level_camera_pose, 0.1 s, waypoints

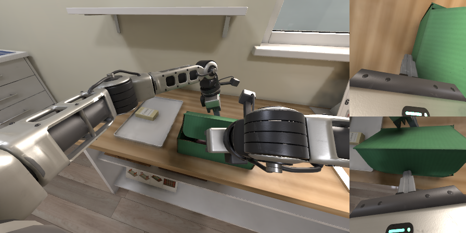R 123 288 244, 0 79 61, 100 0 0, 0. L 180 349 426, 37 93 -8, -23 0 -97, 0. Base. Head 20 39. Camera 402, 0 62 78, 100 0 0
R531572311500579561600500500000 L545587357537593492477500403000 B500500500 E500500

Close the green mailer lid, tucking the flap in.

R531573314500588548600500500004 L545588356537593491477500403003
